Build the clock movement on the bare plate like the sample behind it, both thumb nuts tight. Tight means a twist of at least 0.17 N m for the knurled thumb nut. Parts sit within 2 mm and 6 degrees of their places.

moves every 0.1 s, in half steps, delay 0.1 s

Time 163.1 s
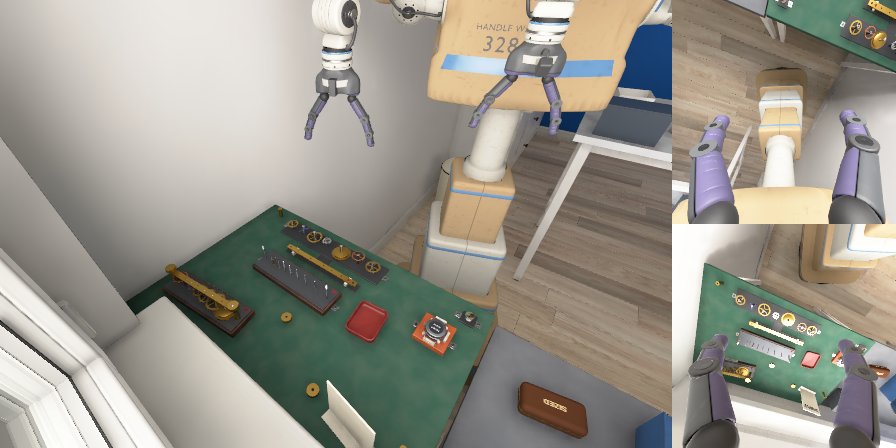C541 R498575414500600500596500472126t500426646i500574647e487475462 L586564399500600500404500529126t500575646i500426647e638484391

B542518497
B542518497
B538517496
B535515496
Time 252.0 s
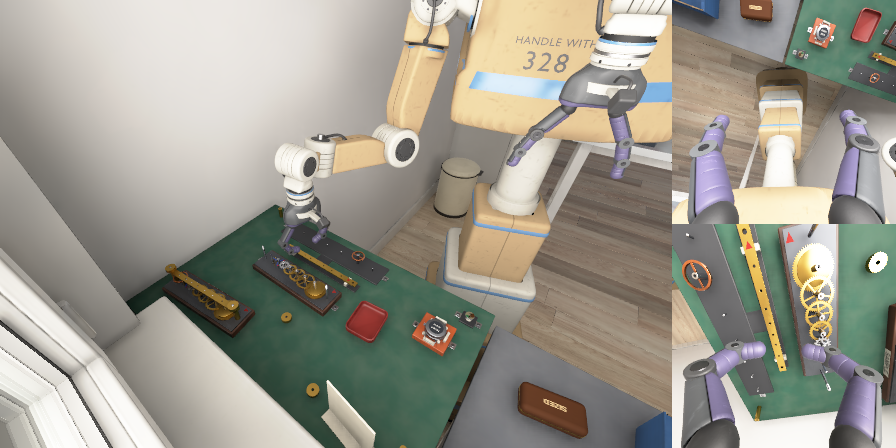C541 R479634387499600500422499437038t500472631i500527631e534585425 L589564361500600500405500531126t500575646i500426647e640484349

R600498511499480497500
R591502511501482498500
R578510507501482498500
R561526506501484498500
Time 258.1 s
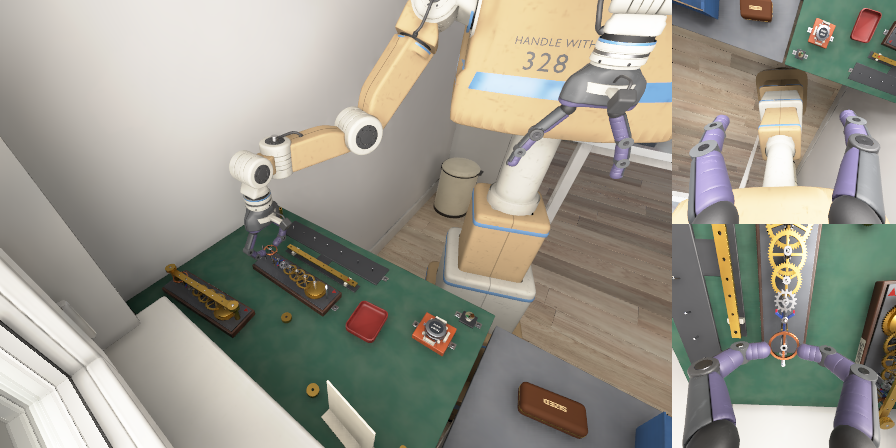C541 R453638389500600500438500421027t500477630i500522630e510574424 L589564361500600500405500531126t500575646i500426647e641484349

R503508502
R504506500
R504506500
R504508500
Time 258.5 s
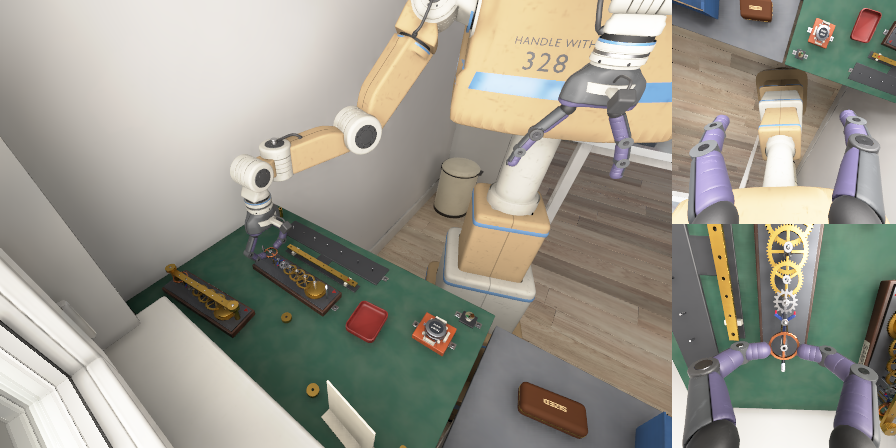C541 R453640389500600500438500421028t500478630i500522630e510574424 L589564361500600500405500531126t500575646i500426647e641484349

R504508500
R504506500
R504506500
R506504502
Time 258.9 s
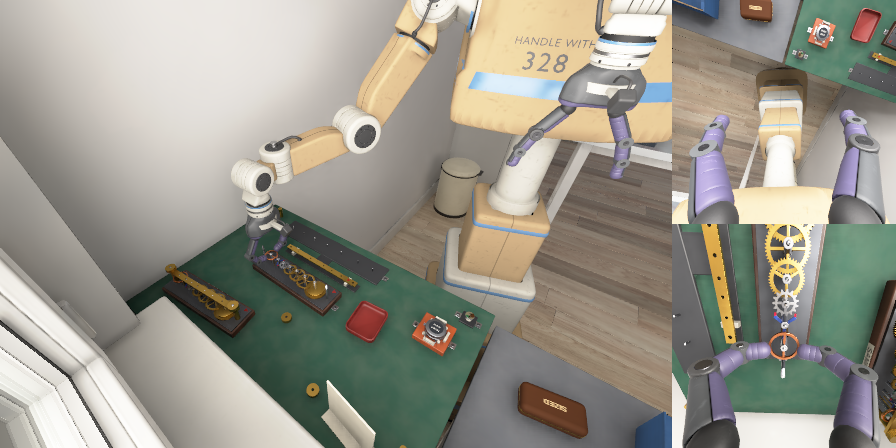C541 R453643389500600500438500421028t500478630i500522630e509574425 L589564361500600500405500531126t500575646i500426647e641484349

hold
R504498500
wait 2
Rt500501500i500497500
Rt500499500i500499500
Rt500498500i500502500
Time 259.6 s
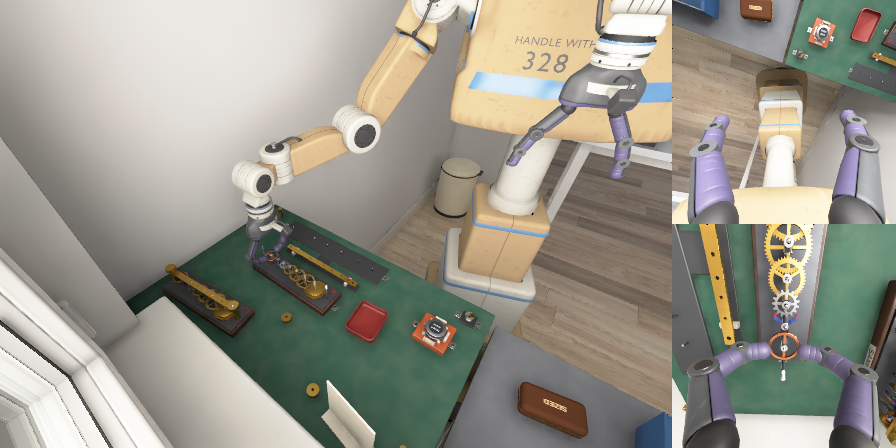C541 R453643389500600500438500421028t500477629i500522630e509574425 L589564361500600500405500531126t500575646i500426647e641484349

Rt500496500i500504500
Rt500497500
hold
hold
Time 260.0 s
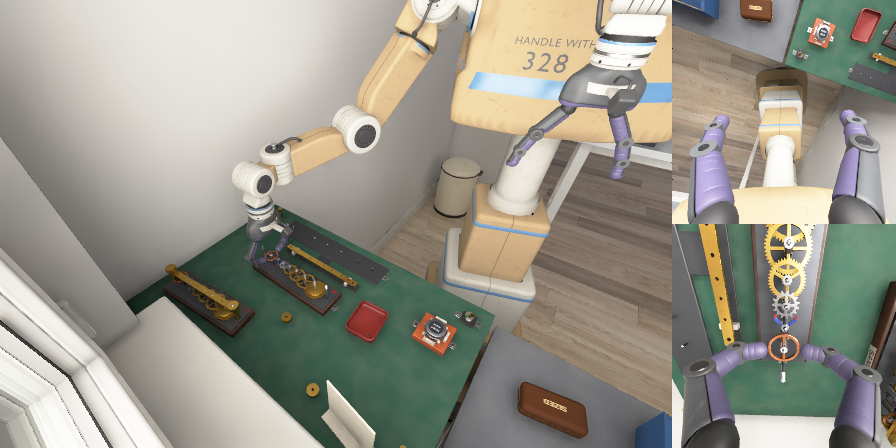C541 R453644389500600500438500421035t500474629i500525630e509574425 L589564361500600500405500531126t500575646i500426647e641484349

hold
Ri500501501
hold
R503490502
R503484502
R508474503
R515462507t500499501
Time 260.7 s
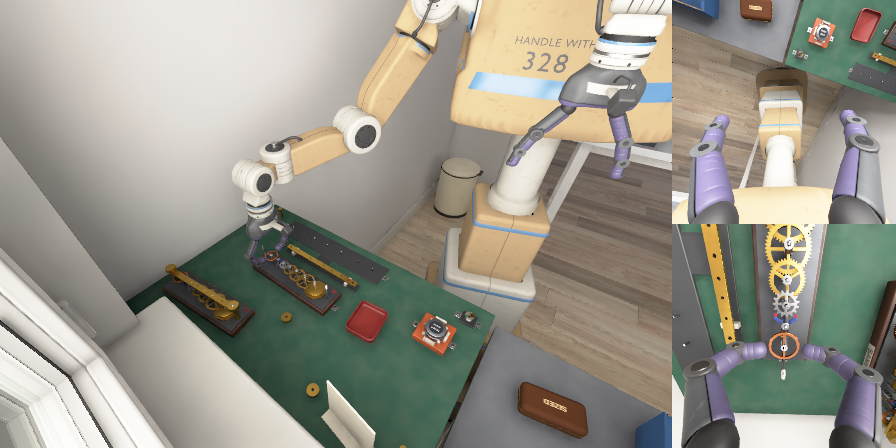C541 R453643389500600500438500421036t500473629i500526631e509574425 L589564361500600500405500531126t500575646i500426647e641484349

R527460517
R543472530
R557484541
R569492549
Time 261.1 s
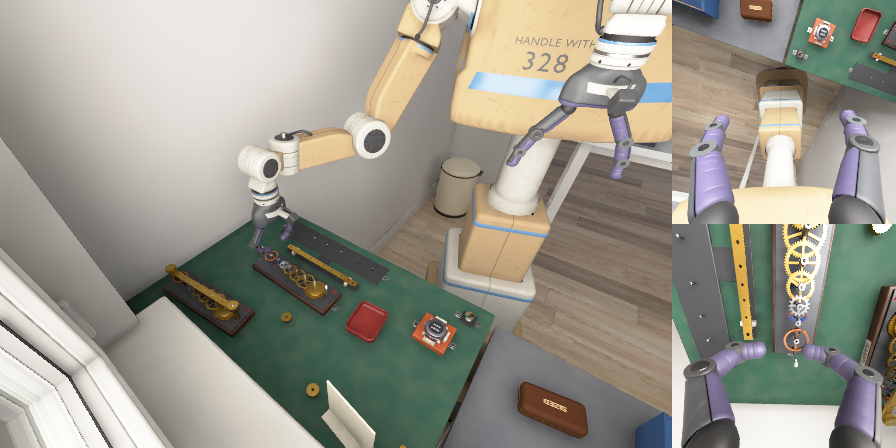C541 R458636392499600499438499421037t500473630i500526631e517579425 L589564361500600500405500531126t500575646i500426647e641484349

R575498553
R577504554
R572510551
R562516544
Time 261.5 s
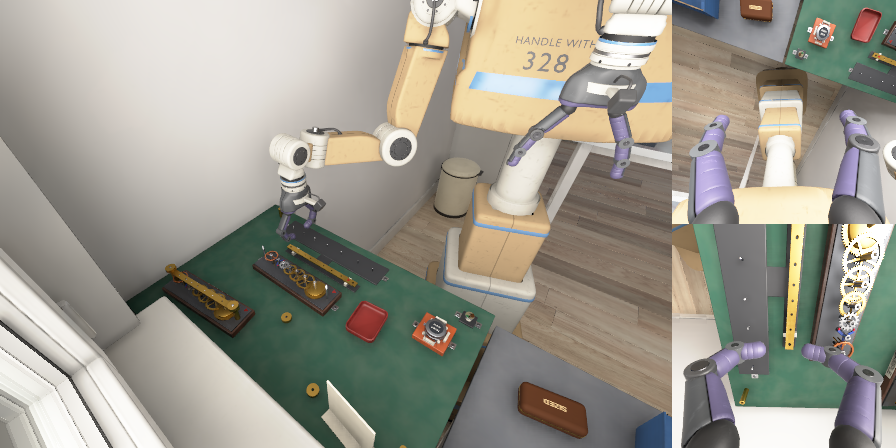C541 R473636403499600499438499421037t500472630i500526631e534586428 L589564361500600500405500531126t500575646i500426647e640484349

R548516536e542506508
R533512523e526502505
R519504512
R508500505
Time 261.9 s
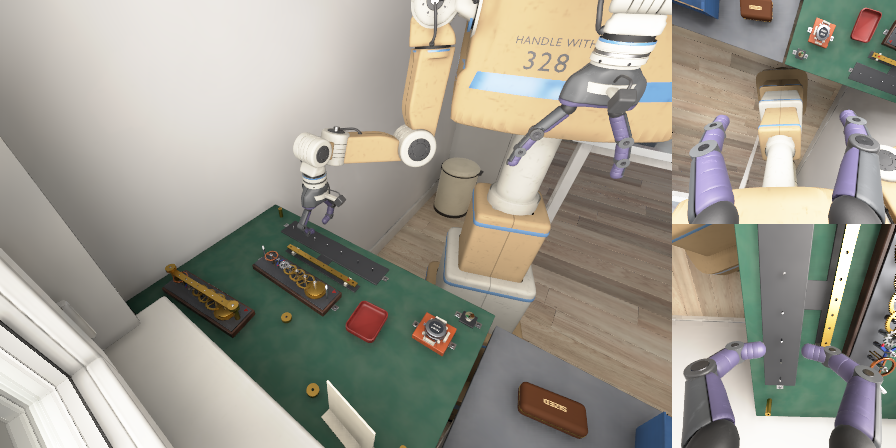C541 R483639411499600500438499421037t500472630i500526631e545588431 L589564361500600500405500531126t500575646i500426647e640484349

hold
hold
hold
B499497499
B498488495
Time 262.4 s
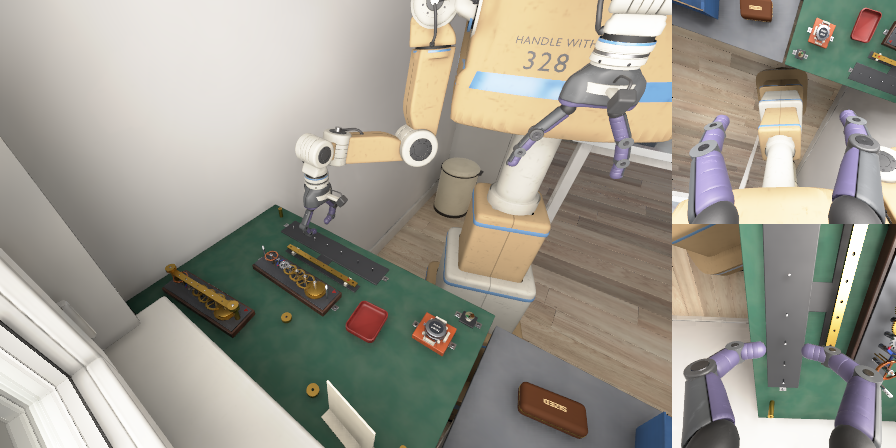C541 R484640411500600500438500421037t500472630i500526631e546588431 L589564361500600500405500531126t500575646i500426647e640484349

B496475490
B494464485
B493459483
B492457482
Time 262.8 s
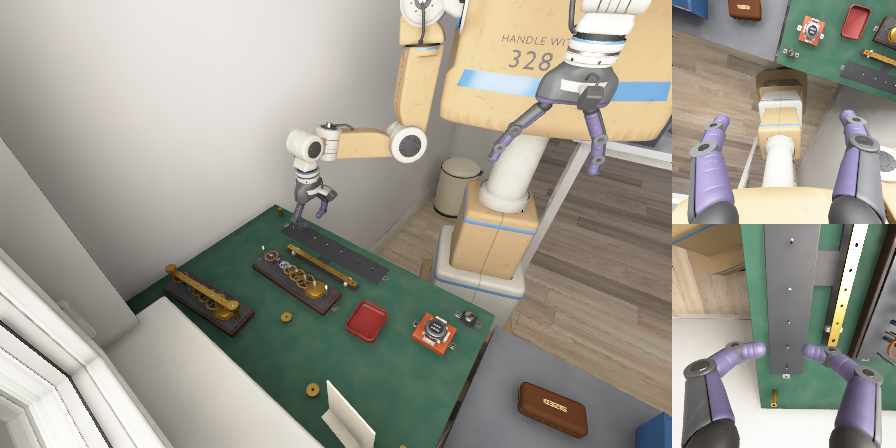C541 R475639419499600500436500423037t500472630i500526631e537588438 L579564366500600500406500534126t500575646i500426647e629484353

B493461484
B494468487
B496479491
hold
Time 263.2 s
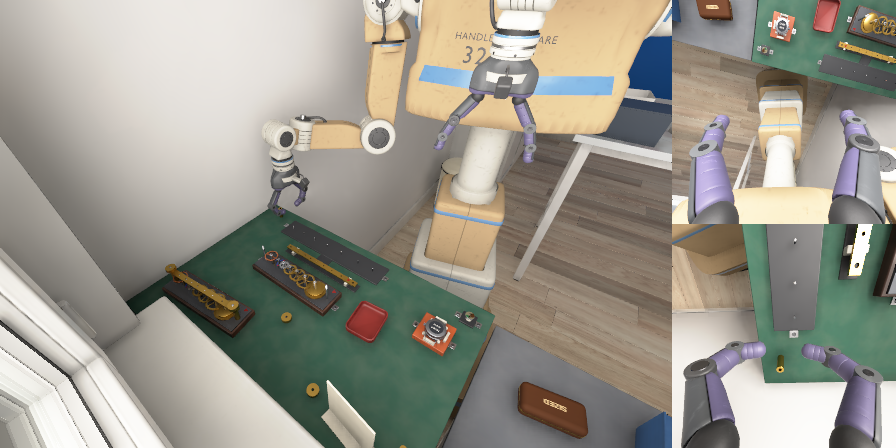C541 R459640435500600500432500426037t500472630i500526631e523588449 L560564377500600500408500538126t500575646i500426647e611484361

hold
hold
hold
hold
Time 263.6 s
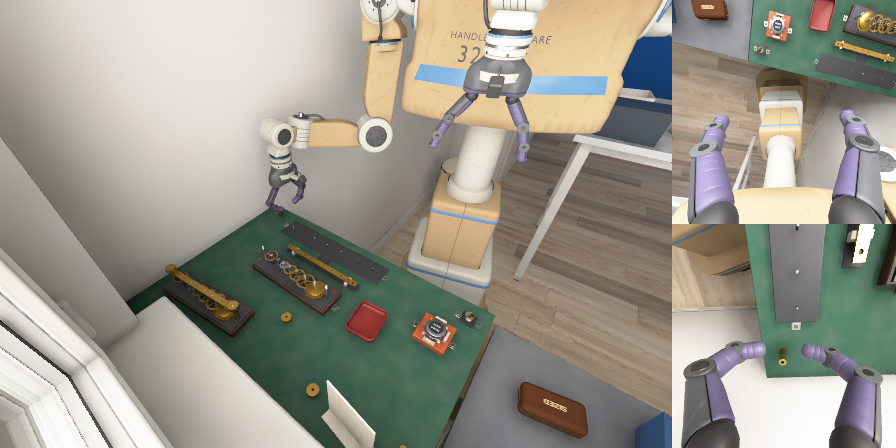C541 R459639436499600500432500427037t500472630i500526631e522588451 L560564377500600500408500539126t500575646i500426647e609484361

hold
hold
hold
R504500500507500507500
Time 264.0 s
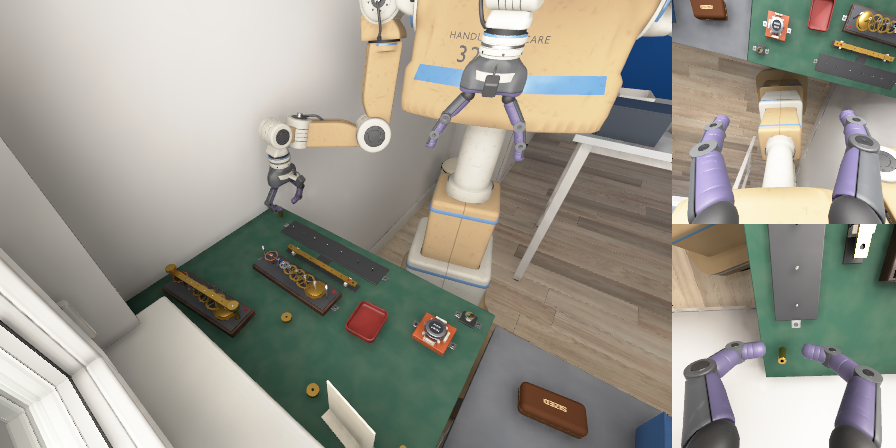C541 R458640437500600500432500427037t500472630i500526631e522588451 L559564378500600500408500539126t500575646i500426647e609484362

R504506500515500514500
R503506502515500517500
R506504502514498516500
R506502499
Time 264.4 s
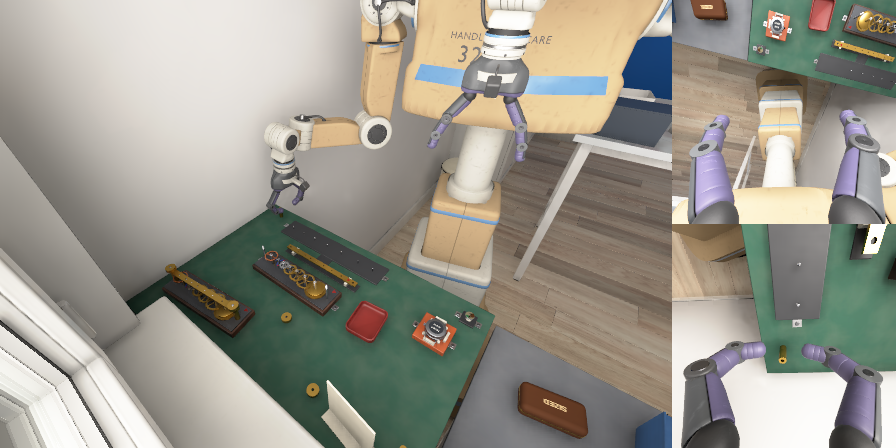C541 R458641437491599509432500427037t500472630i500526631e522589460 L559564378500600500408500539126t500575646i500426647e609484362

R504500500501500503500
hold
R502496501
hold
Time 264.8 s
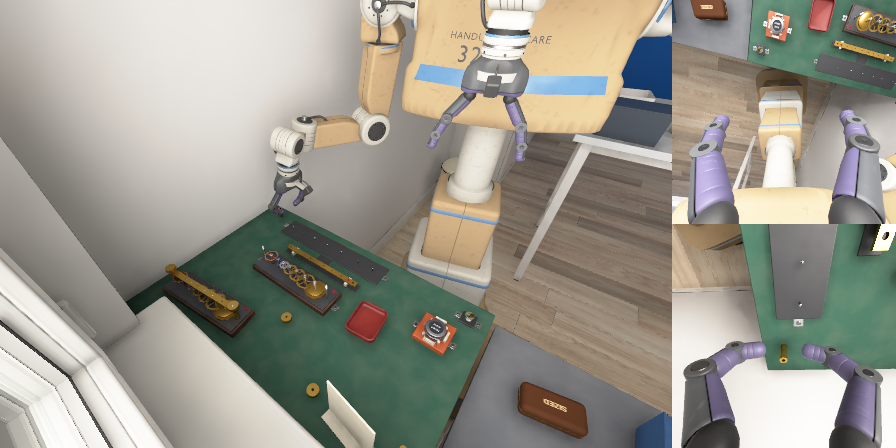C541 R459642437487598512432500426037t500472630i500526631e521589465 L559564378500600500408500539126t500575646i500426647e609484362

hold
R496496507t500506500i500495500
R489496514
R474496526i500495500
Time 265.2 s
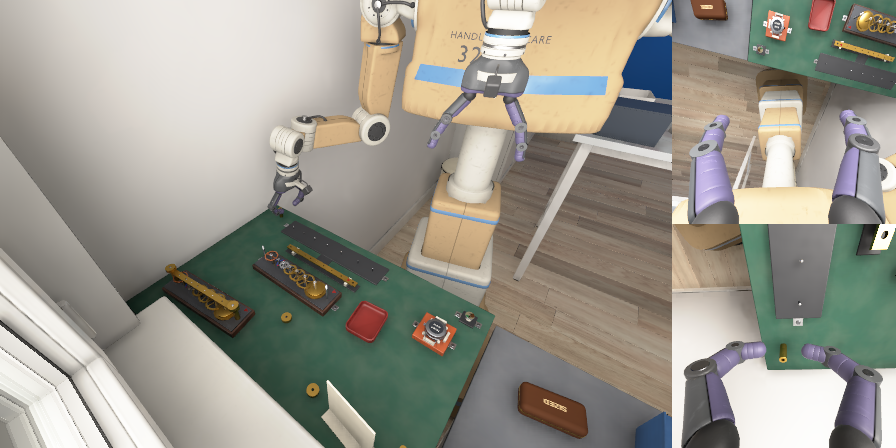C541 R458642437487599512432500426035t500474630i500526631e521589465 L559564378500600500408500539126t500575646i500426647e609484362

R463498536t500502500i500495500
R471502531
R482508521t500502500
R492518512t500499499i500498499
